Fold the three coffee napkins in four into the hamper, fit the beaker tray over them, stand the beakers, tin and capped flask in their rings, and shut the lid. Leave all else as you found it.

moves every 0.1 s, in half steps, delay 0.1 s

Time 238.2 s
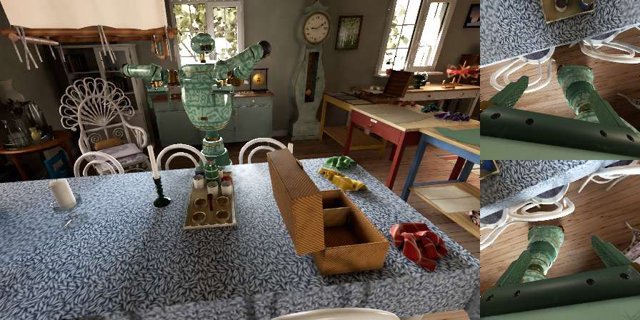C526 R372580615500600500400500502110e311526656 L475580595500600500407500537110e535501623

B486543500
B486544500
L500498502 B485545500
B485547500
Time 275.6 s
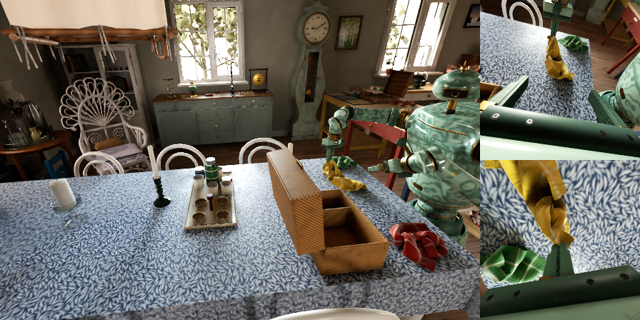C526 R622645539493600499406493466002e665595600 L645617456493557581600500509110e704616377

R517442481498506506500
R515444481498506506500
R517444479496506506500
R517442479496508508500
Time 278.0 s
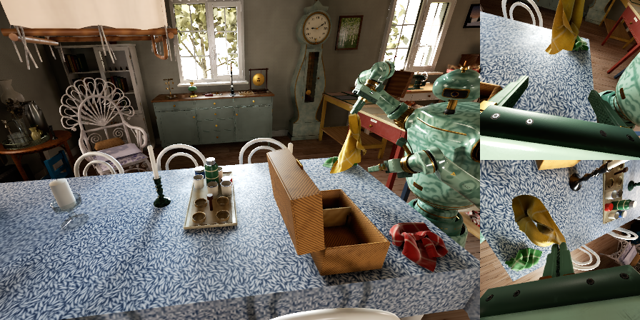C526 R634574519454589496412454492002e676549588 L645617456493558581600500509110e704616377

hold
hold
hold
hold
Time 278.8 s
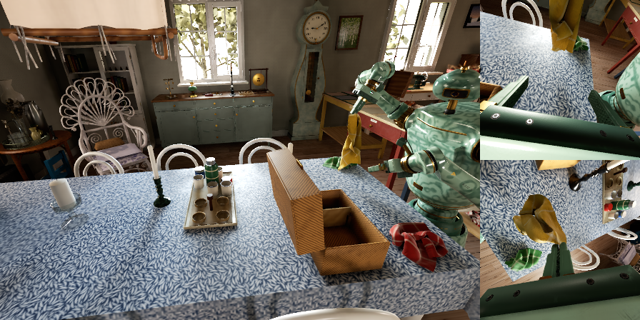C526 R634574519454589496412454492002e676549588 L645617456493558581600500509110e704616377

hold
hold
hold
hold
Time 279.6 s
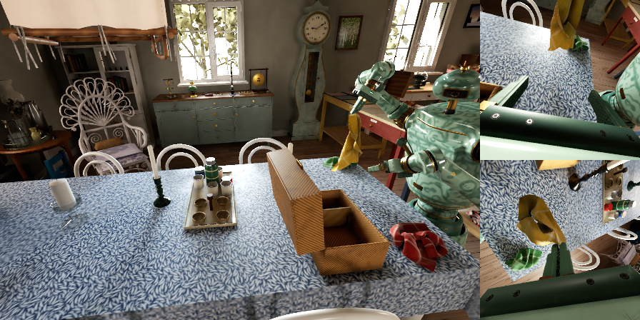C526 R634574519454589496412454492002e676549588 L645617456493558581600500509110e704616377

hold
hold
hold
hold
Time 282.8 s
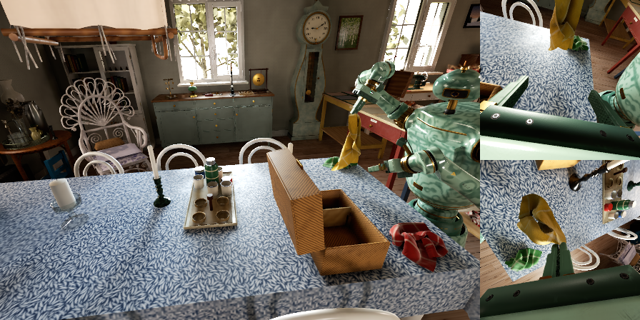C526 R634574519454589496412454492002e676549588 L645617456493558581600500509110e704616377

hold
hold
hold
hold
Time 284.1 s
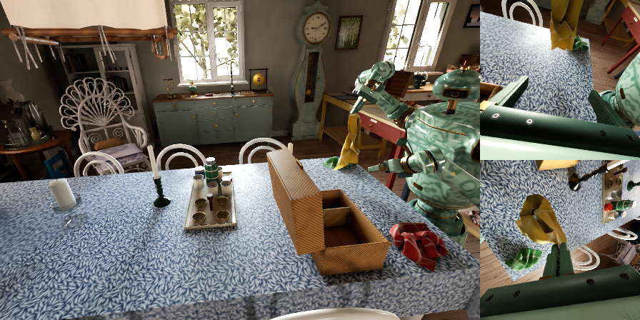C526 R634574519454589496412454492002e676549588 L645617456493558581600500509110e704616377

L517522563514472505460
L517522563516472505480
L517524563516472507500
L517524563516472507500
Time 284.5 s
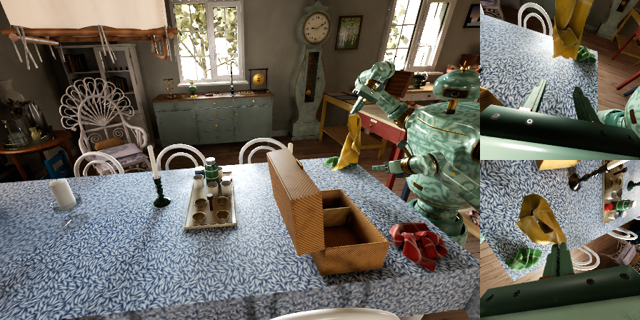C526 R634574519454589496412454492002e676549588 L648622470473548583595502530050e710625377

L517522563516472507500
L519522563516472505500
L519522561516472505500e506580552
L517520557516474507500
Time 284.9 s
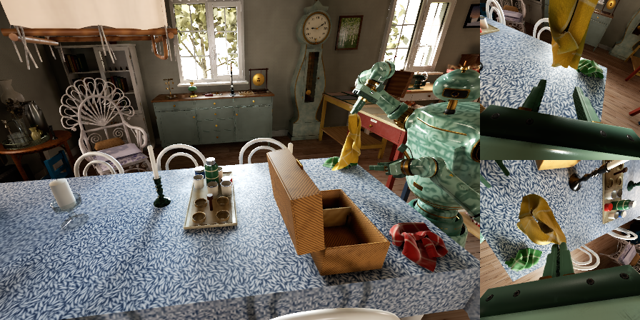C526 R634574519454589496412454492002e676549588 L651627482456539581588502547050e711634381

L512510536510484506500
L505502512504494502500
hold
R500500500
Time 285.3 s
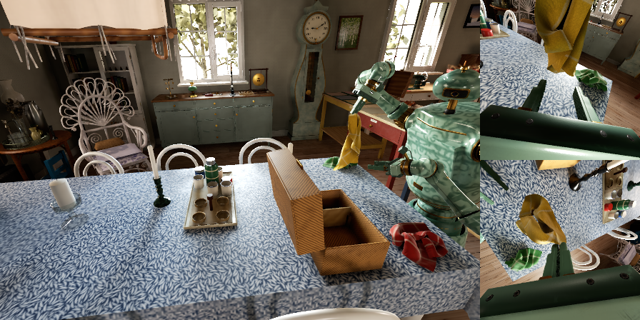C526 R634574519454589496412454492002e676549588 L654629490445531578582500557050e713646390

hold
hold
hold
hold
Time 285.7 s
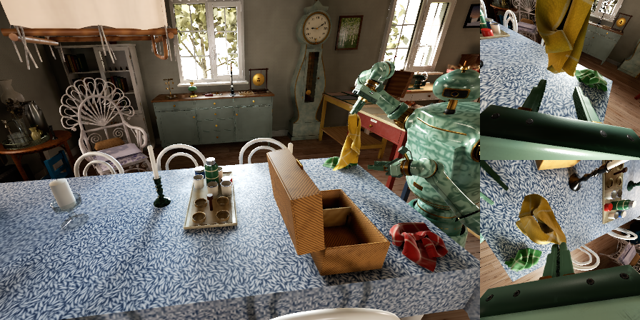C526 R633575519454589496412454492002e676549588 L654629490445531578582500557050e713646390

hold
hold
hold
hold
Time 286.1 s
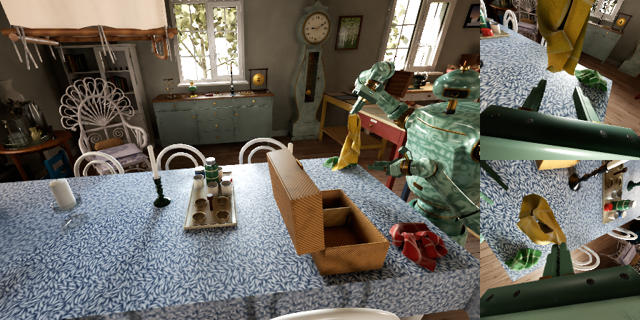C526 R633575519454589496412454492002e676549588 L654629490445531578582500557050e713646390

hold
hold
R500498500500508500500 L494498500500500500474
R496498500500516500500 L486496501502500500500
R494496500500518500500 L484496501502502502500
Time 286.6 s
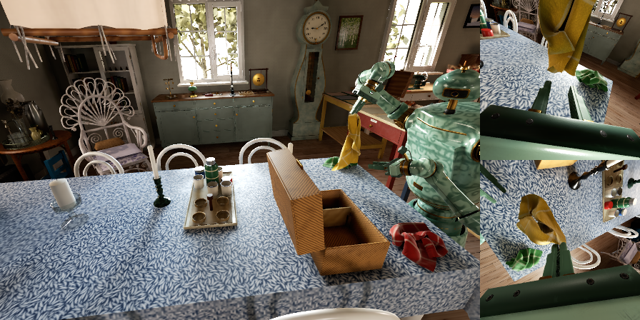C526 R633574519454589498411454495002e676548587 L653629490445531578582500557024e712646390

R494496500500516502500 L484498499502502502500
R496498500500516502500 L484498499502502502500
R496498500500518500500 L484498499502502502500
R494498500498518500500 L484496501
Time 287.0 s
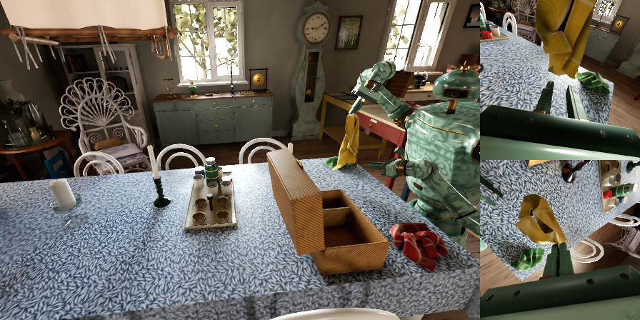C526 R632574519454588504412453506002e677546584 L649629490446529579583500556024e711645390

R494498498498518502500 L482496501502502502500
R496498500500518502500 L482496501
R496498500500518500500 L484498499502502502500
R496498500500516500500 L484498499502502502500
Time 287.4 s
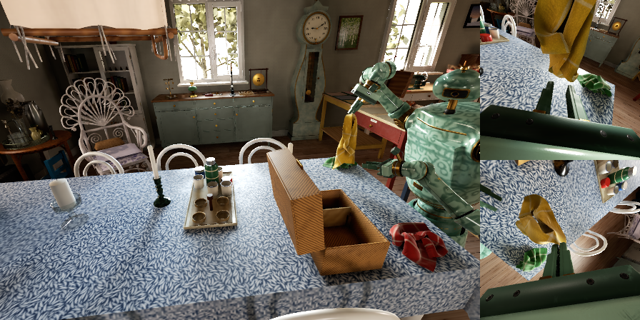C526 R630574519454588510414453519002e678543581 L645628490447527580584500555024e709644391

R496498500500516500500 L484498499502502500500
R496496500500518500500 L484498501502502500500
R496496498500518502500 L484496499502502502500
R496498500500518502500 L484498499502502502500
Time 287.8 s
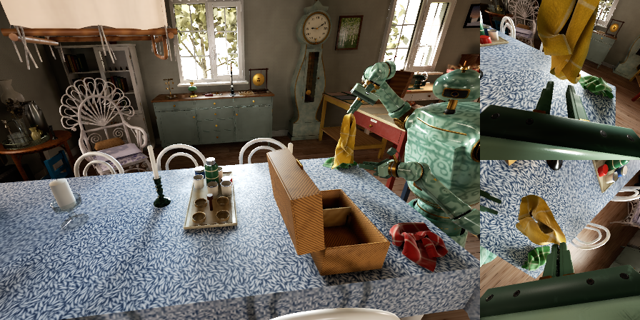C526 R629574519456588516417453531002e680540576 L640628490448525582585500553024e707643391

R496498500500516500500 L484498499502502502500
R496498500500516500500 L484496501
R496498498500518500500 L484496501502502502500
R496498500500518500500 L484498499
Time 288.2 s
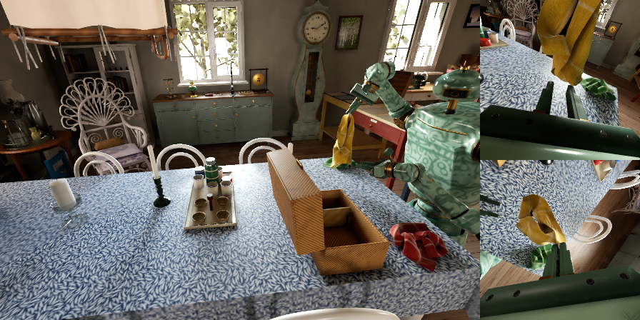C526 R628574519458588521421453540002e680539573 L637628490449524583585500552024e706642391

R496498500500518502500 L482498499502502502500
R496496500500518502500 L482496501
R496496500500516500500 L484496501502502502500
R496498498500516500500 L484498499
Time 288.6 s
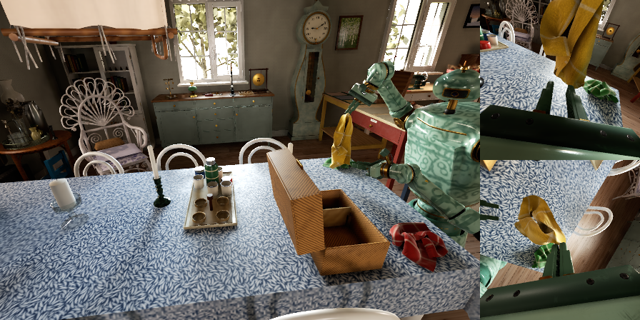C526 R627573519461588527427453550002e681537568 L633628490450522584586500551024e704642392

R496498498500516502500 L486498499502502500500
R498498500500510502500 L492496500
R502498502500504500500 L498498500
R502498502
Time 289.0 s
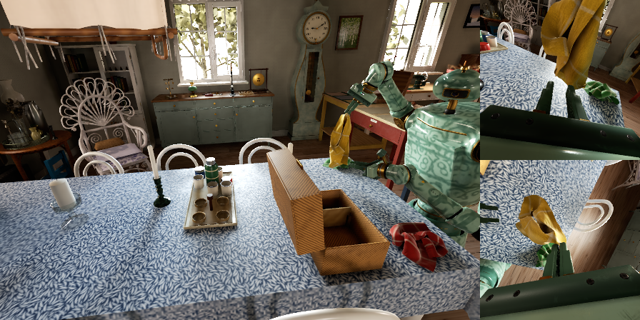C526 R626573519463588530432453556002e682536564 L631627490451521585587500550024e702641392

hold
hold
hold
hold
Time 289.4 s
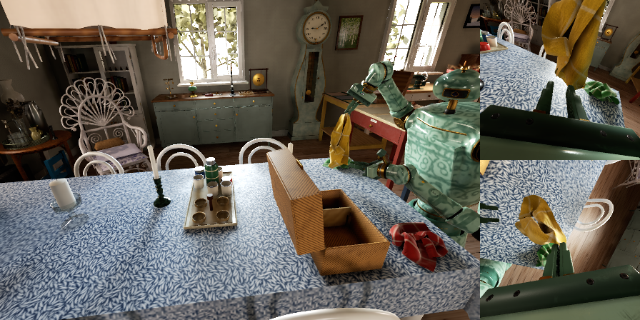C526 R626573519464588530432453557002e682536564 L631627490451521585586500550024e702641392

hold
hold
hold
hold
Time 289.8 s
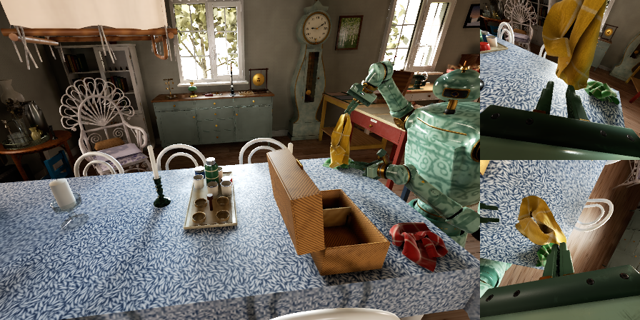C526 R626573519464588530432453557002e682536564 L631627490451521585586500550024e702641392

hold
hold
hold
hold
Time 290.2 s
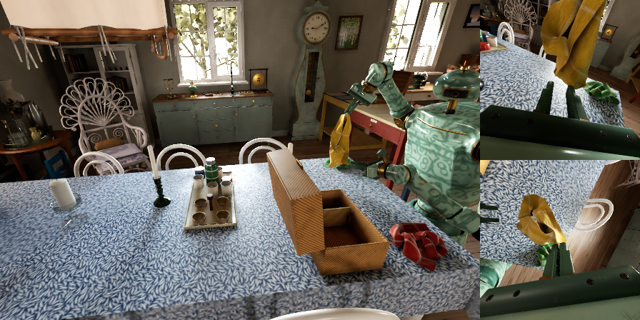C526 R626573519464588530432453557002e682536564 L631627490451521585586500550024e702641392

L502498502
hold
hold
hold
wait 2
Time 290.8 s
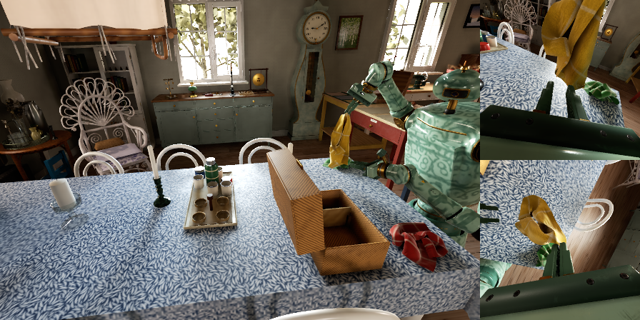C526 R626573519464588530432453557002e682536564 L631627490451521585586500550024e702641392

hold
hold
hold
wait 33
L491500512502498502500
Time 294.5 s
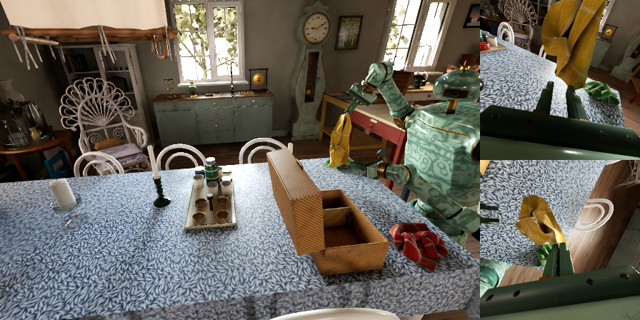C526 R626573519464588530432453557002e682536564 L631627490451521585586500550024e702641392

L479500525506498504500
R502500500 L475500531506498504500
L475498529506496504500
L475498527506496504500
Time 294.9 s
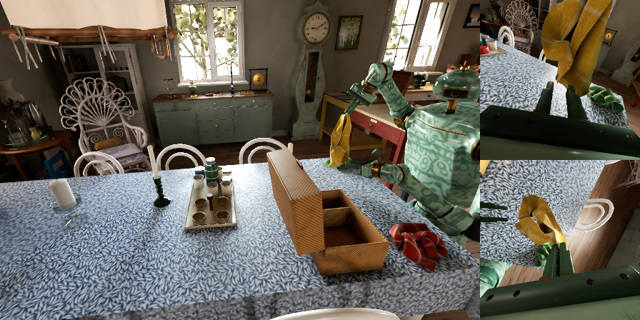C526 R626573519464588530432453557002e682536564 L626627496449517584586500552024e699644399

L477500527504496504500
L487500517
hold
L502498500
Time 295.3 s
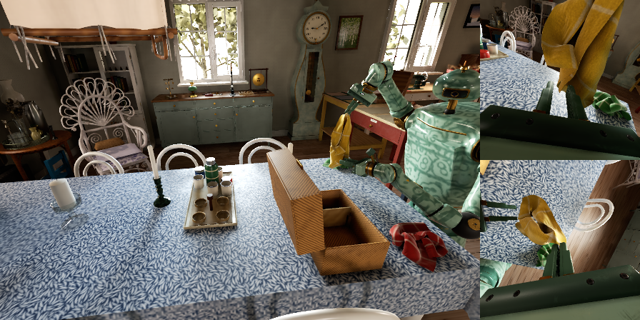C526 R626573519464588530432453557002e682536564 L622628499447514584585500553024e697646404

hold
hold
L496500508
L491500516
L489502521
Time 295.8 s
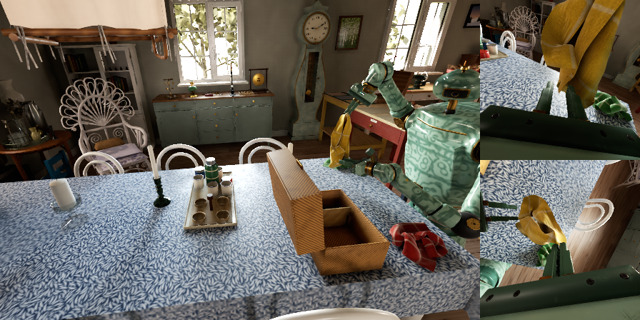C526 R626573519464588530432453557002e682536564 L622628500447514584585500553024e697646404

L489502519
L491500518
L489502519
L489502521
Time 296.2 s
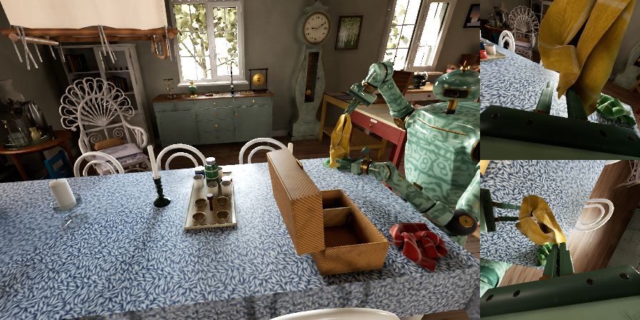C526 R626573519464588530432453557002e682536564 L619628505447514584585500553024e694646408

L491502518
hold
L500500502
hold
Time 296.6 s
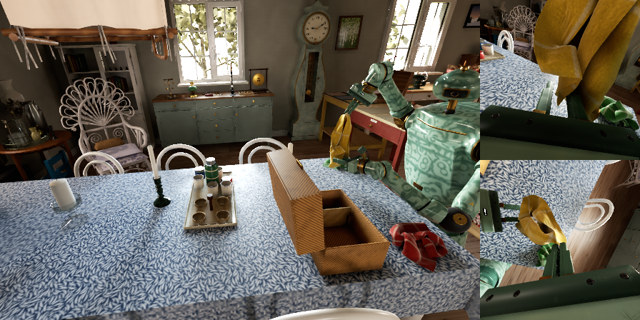C526 R626573519464588530432453557002e682536564 L618629508447514584585500553024e692647412

hold
L500498500502500500494
hold
hold
hold
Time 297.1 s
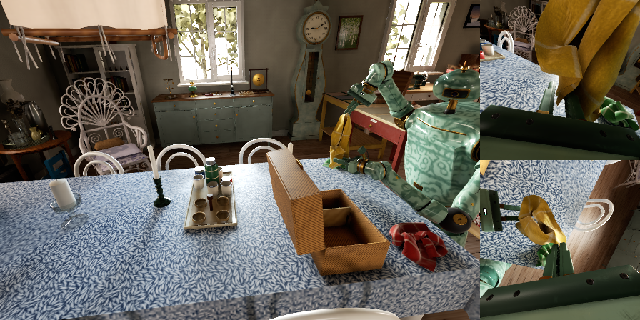C526 R626573519464588530432453557002e682536564 L617629508447513584585500553018e692647412

L502500500500500500494
hold
L502500500500500500496
hold
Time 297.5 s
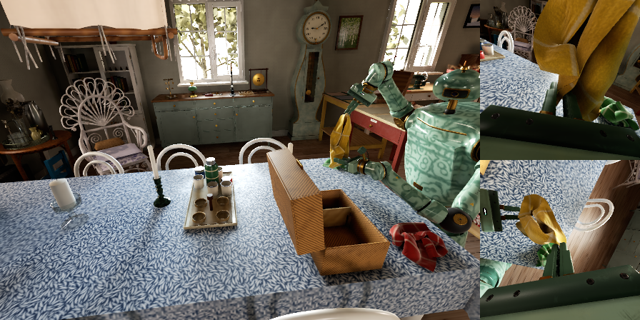C526 R626573519464588530432453557002e682536564 L618629508447513584585500553006e692647412

hold
hold
L500498500498500502495
hold
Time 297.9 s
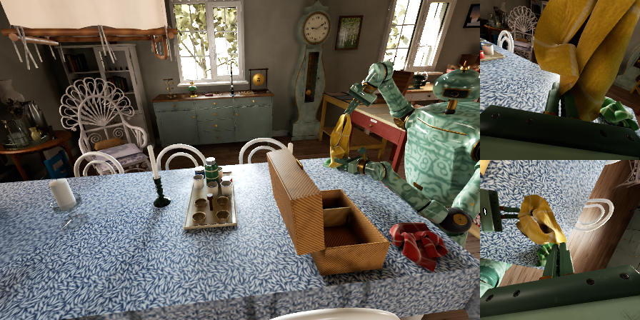C526 R626573519464588530432453557002e682536564 L618629508447514584585500553002e692647412

L502498502500500500500
hold
L502498500
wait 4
R502500504500496498500 L504494490492500498500
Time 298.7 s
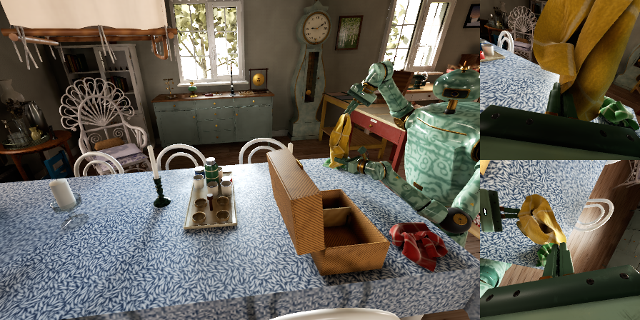C526 R626573519464588530432453557002e682536564 L618629508447514584585500553002e692647412

R504502508498492498500 L507488482484502497500
R504504508498490498500 L511484477482502497500
R504504508500488496500 L511484477482504497500
R504504508500490496500 L511484477480504497500
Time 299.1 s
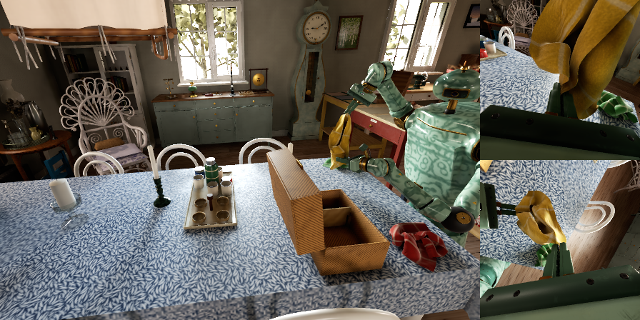C526 R626574520463589527428454553002e681537568 L619627504448523582585504552002e690641407

R504504508500490496500 L511484477480504497500
R504504508498490496500 L511486477482502495500e487468483
R504504508498490498500 L509486478482502495500
R504504506500490498500 L509484480480504497500
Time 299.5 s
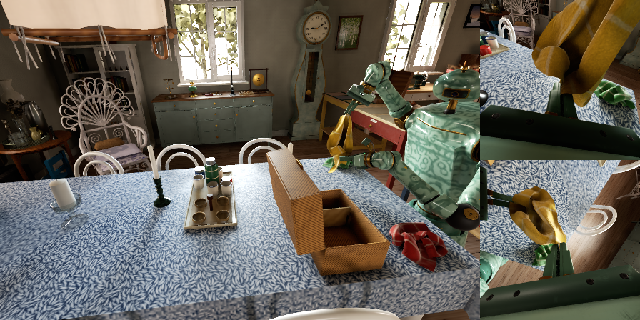C526 R627575522464590524423457547002e681538572 L621624499451536579586509549002e687633402

R504506506500490496500 L511482479480504497500
R504506504500490496500 L511482479482502497500
R504506504500490496500 L511482481482502497500
R504506504498490498500 L511484481480504497500
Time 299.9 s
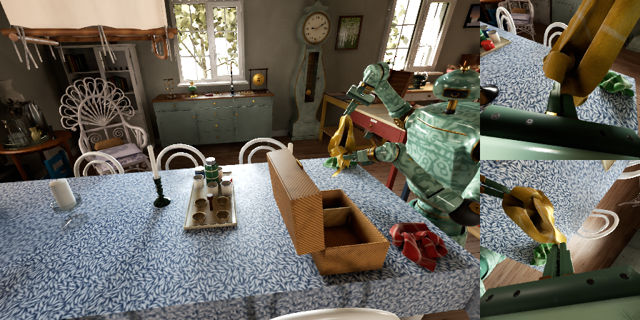C526 R628576523464591521419458542002e680540574 L622621495453547575587513547002e685627400

R504506506498488498500 L511482479480504495500
R504506506500490496500 L509482480480502495500
R506506504500490496500 L509484480480502497500
R504506502498490496500 L511482481482504497500
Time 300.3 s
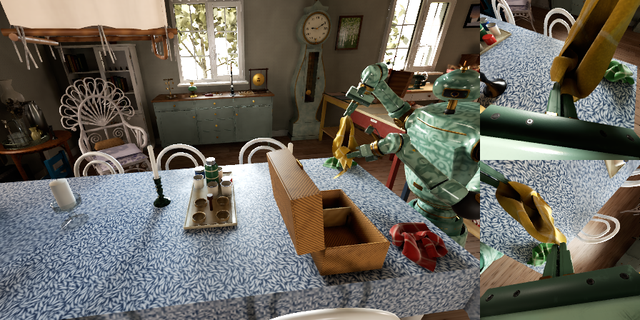C526 R628578524465592518415461536002e679541578 L624618490456559568589517542002e682617397

R504506502498490496500 L511482483482504497500
R504508502500490498500 L509482484480502497500
R504508502500488498500 L509482482480502497500
R504508502500490496500 L511482483482502495500
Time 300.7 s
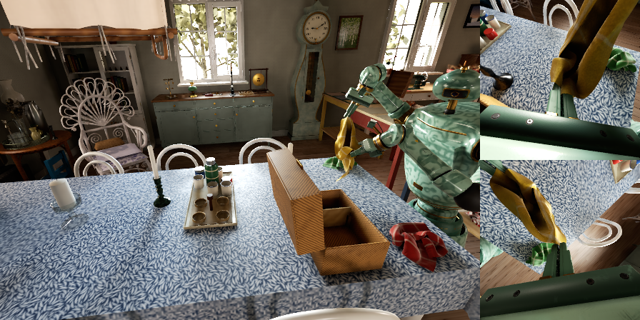C526 R629580524465593514412463529002e677544581 L626614486459570559590522537002e680606396

R504508502500490496500 L511482483482504495500
R504506502498490498500 L511482483480504497500
R504506504498490498500 L509480484480502497500
R504508502500490496500 L509480484480502497500
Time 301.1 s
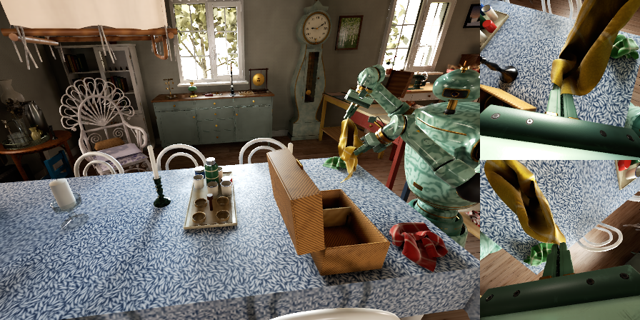C526 R629582524466594511409465523002e677546583 L628610482462577551592524533002e679600397

R504510500500488496500 L511480483482504497500
R504510498498490496500 L511482483482502497500
R504508500498490496500e490518510 L509480486480502497500
R504508502500490498500 L509480486480502495500
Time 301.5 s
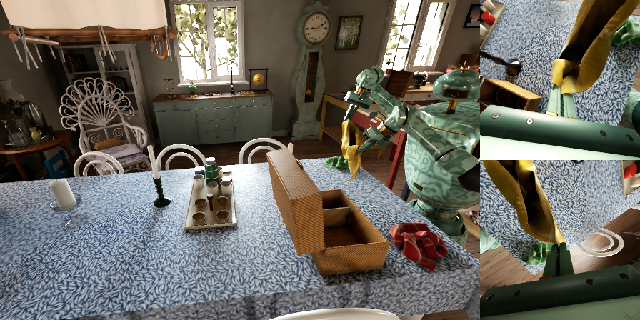C526 R630584525468595507407467516002e675548585 L630606479465585540593526528002e678591398

R504510500500490498500 L511480485482502495500
R506508500500490498500 L511480483482504497500
R506508500498488496500 L511480483480504497500
R504510500498488496500 L511478485480502497500
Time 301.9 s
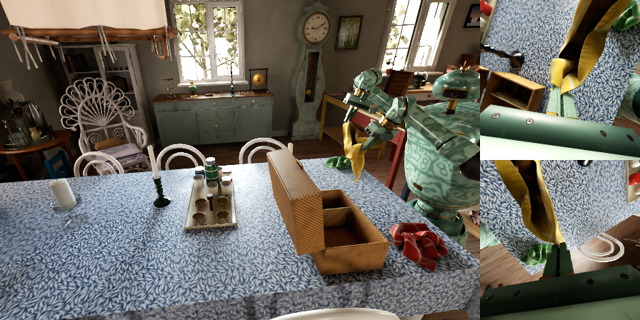C526 R631586525470595504405469508002e674552587 L632602475468591527594527521002e678580401

R502512498500490496500 L509478488480502497500
R504510496500490498500 L509480488480502497500
R506510496500490498500 L511480487482502497500
R506512498498490496500 L511478487482502497500
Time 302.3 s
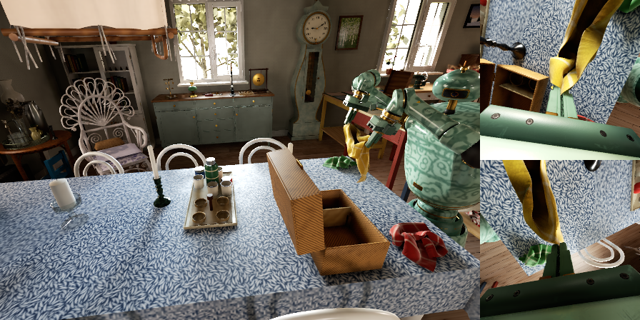C526 R631588524472596502404472501002e672554588 L634598472470594515595527516002e678573403

R504512496498490496500 L511478487480504497500
R504512498500490496500 L510478490480504497500
R504510498500490498500 L510478490482502497500
L508486492
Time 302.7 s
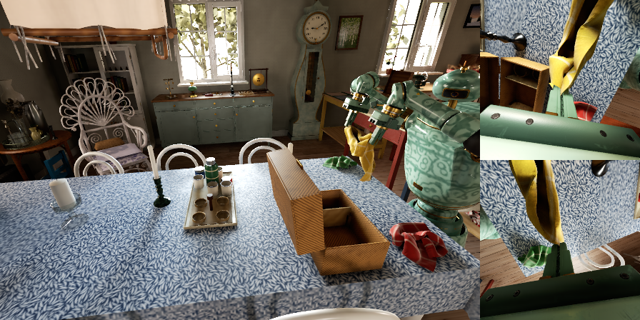C526 R632591523474597499404474494002e671557589 L636594469473596502596527510002e680565406

L504494498496500498500
hold
hold
hold
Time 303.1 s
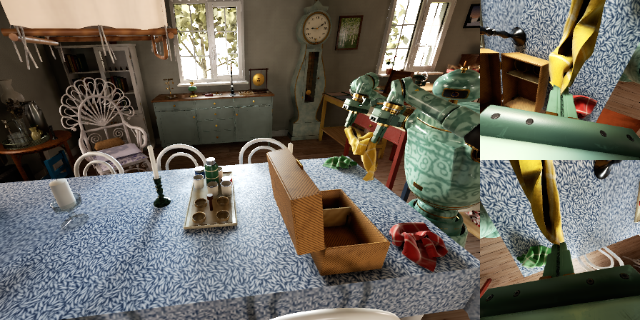C526 R632592523474597498404474492002e671557590 L636592468474597497596526509002e680562408

hold
hold
hold
hold
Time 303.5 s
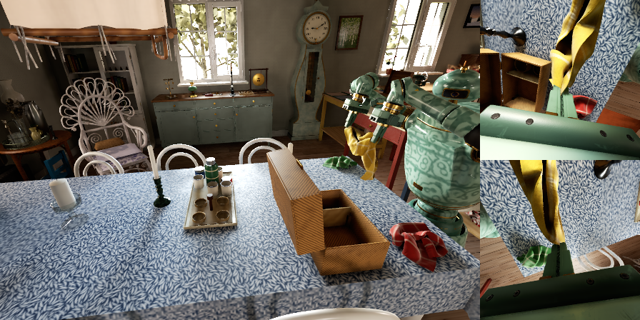C526 R632592523474597498404474492002e671557590 L636592468474597497596526509002e680562408

hold
hold
hold
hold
